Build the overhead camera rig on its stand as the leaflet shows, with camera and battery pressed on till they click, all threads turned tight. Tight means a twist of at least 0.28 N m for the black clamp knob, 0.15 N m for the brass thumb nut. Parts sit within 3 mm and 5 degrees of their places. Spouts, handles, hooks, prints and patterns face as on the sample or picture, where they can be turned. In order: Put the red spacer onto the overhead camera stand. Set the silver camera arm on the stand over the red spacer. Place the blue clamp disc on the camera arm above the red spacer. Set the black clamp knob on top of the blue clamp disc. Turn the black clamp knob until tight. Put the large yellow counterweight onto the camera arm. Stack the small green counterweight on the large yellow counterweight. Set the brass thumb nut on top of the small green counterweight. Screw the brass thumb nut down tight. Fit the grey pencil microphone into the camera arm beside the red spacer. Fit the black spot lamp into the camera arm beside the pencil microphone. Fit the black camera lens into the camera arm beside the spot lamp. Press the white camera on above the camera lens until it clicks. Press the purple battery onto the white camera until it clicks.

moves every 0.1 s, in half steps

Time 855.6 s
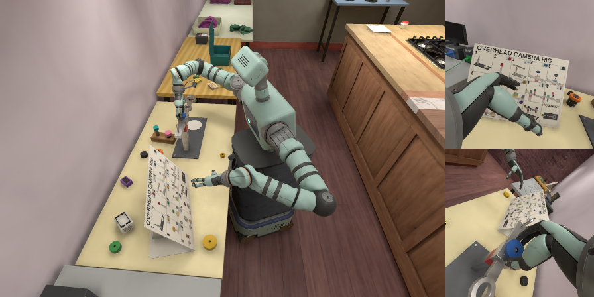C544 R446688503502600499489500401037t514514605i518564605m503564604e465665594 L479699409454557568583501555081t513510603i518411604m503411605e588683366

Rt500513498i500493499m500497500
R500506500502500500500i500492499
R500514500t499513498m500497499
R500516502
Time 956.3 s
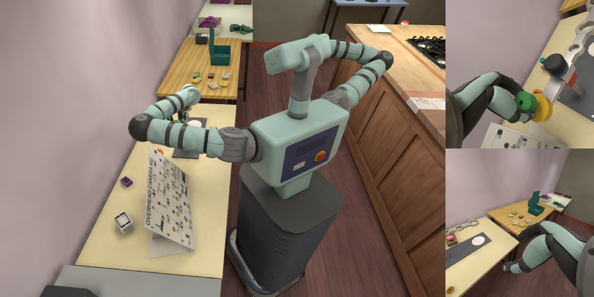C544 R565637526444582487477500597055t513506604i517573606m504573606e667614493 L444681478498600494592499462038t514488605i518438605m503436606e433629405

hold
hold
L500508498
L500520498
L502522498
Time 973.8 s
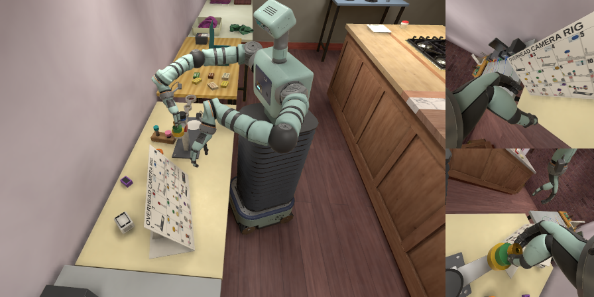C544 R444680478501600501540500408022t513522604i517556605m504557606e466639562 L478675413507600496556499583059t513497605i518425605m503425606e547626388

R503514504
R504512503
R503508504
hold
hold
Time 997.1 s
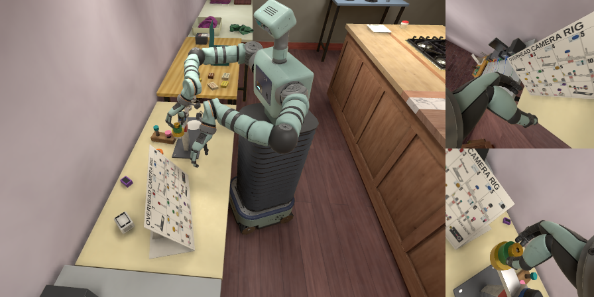C544 R444682477500600501409500459034t513516604i518563606m504563605e466635560 L478675413507600497556499583059t513497605i518425605m503425606e547626388

R503496506498408500500
R503496506498402500500
R503498506500402500500
R501498504500402498500
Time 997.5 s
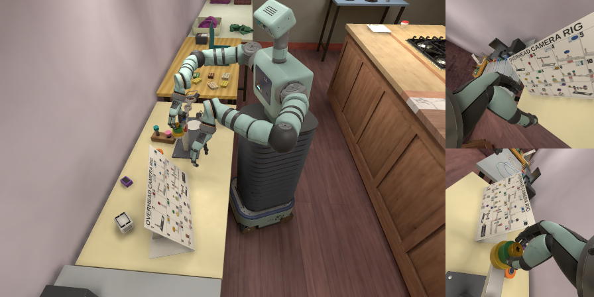C544 R445683478499600501460501408034t513516604i518563606m504563605e466643571 L478675414507600496556499583059t513497605i518425605m503425606e547626388

R500496502500402498500
R502498502498402500500
R503498504498400500500
R501498504500400500500
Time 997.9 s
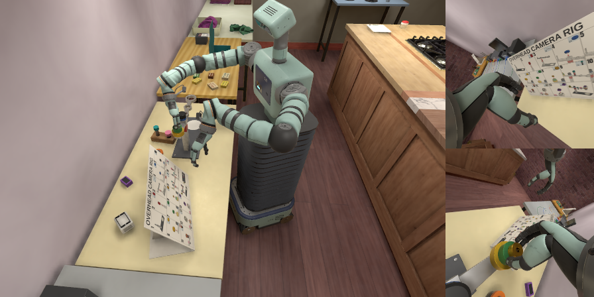C544 R444683478500600501534500406034t513516604i518563606m504563605e467648565 L478675413507600496556499583059t513497605i518425605m503425606e547626388

R502496502500402500500t500505500i500494500m500495500
R502496502500402500500
R504496503498424502500i500494500m500495500
R504496503500464502500t500504500i500494500m500495500
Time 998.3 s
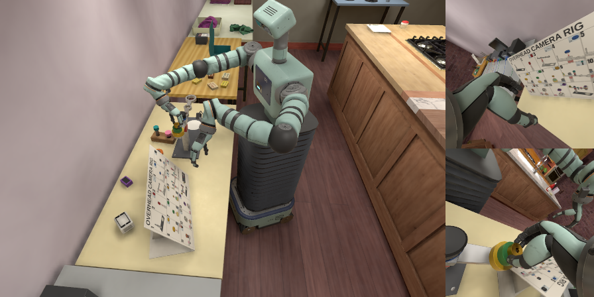C544 R444682478501600499582499443026t513519605i518557606m504558605e470645545 L478675413507600496556499583059t513497605i518425605m503425606e547626388

R503496504502514502500t500499500i500494500m500495500
R503496504502566502500i500498500m500497500
R503498506502596502500t500507498i499495498m500499499
R501498504500604500500t500514497i499491497m500497498
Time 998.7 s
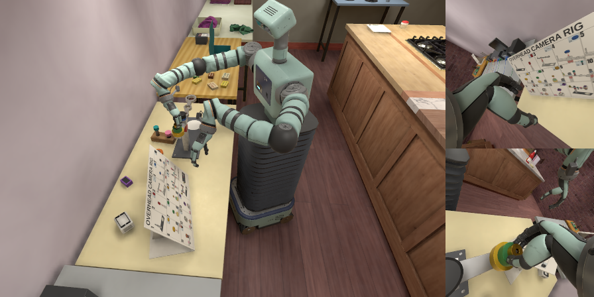C544 R445682478500600501544501410023t513520604i518555606m504557606e467648558 L478675413507600496556499583059t513497605i518425605m503425606e547626388

R500498502498604500500t501518496i499488496m500495498
R500496502498604502500t501515496m500493497
R500496502498604500500m500493498
R500498502498604500500
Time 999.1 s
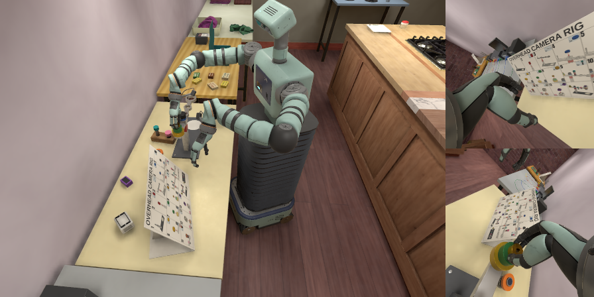C544 R445683477500600501467501406021t513522604i518555606m504557605e466644571 L478675413507600497556499583059t513497605i518425605m503425606e547626388

R500498502498604500500
R501496504500606500500
R501496504500606502500t500507499i500494499m500497499
R501496504500606502500t500499500i500499500m500499500
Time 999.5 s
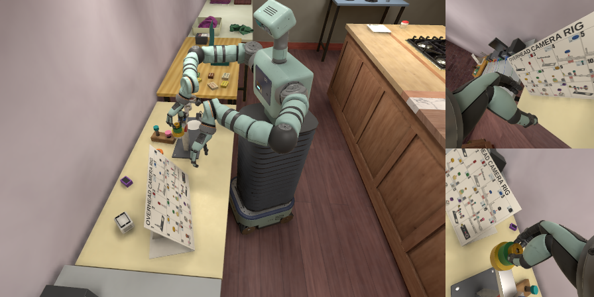C544 R444683477501600501410501457022t513522604i518556606m504557606e466635564 L478675413507600496556499583059t513497605i518425605m503425606e547626388

R501496506498582502500t500499500i500501500m500501500
R503496506501538504500t500498500i500501500m500501500
R503496506500510502500t500498500i499501500m500502500
Rt500497500i499502500m500502500
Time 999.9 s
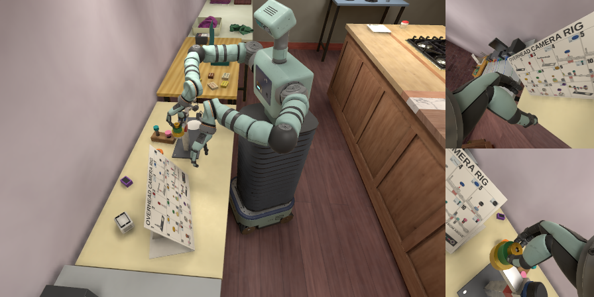C544 R444682477500600500401500483027t513520604i518558606m503560606e467630557 L478675413507600496556499583059t513497605i518425605m503425606e547626388

Rt500496500i499506499m500504499
Rt499497500m500503499
hold
R502498500500494500500i500501500
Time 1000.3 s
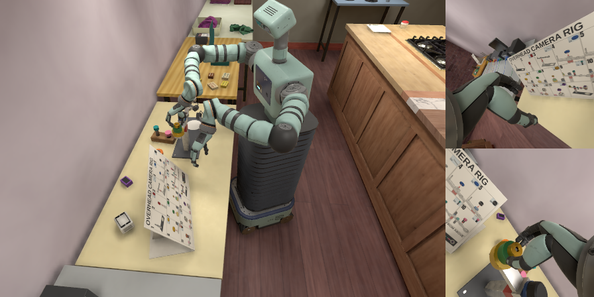C544 R444682477500600500402500482034t513517604i517564605m503563605e467630556 L478675413507600496556499583059t513497605i518425605m503425606e547626388

R502498502500456500500t500499500i500499500
R503498504500416500500
R501496508500400500500
R501496508498396500500
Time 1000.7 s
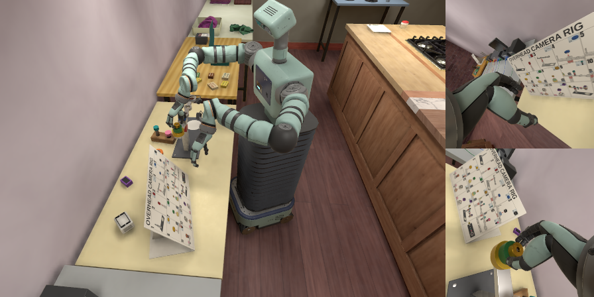C544 R445683477500600501430501429034t513516604i517563605m503563605e466637567 L478675413507600496556499583059t513497605i518425605m503425606e547626388

R503496504498396500500
R500496502498396500500
R500496502498396500500
R500496502498398500500
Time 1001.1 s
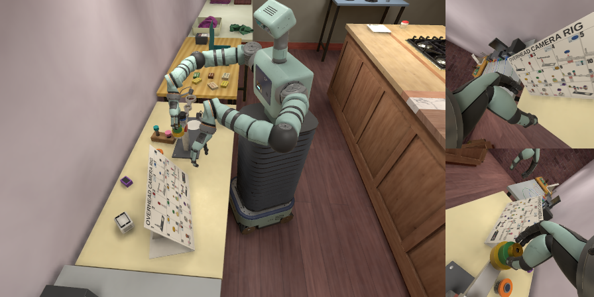C544 R445683478500600501501501400034t513516604i517563605m503563605e466644570 L478675413507600496556499583059t513497605i518425605m503425606e547626388

R501498504500396500500
R503498504500396500500t500502500i500497500m500498500
R502496502498396500500t500504500i500495500m500496500
R502494502498402500500t500504500m500496500
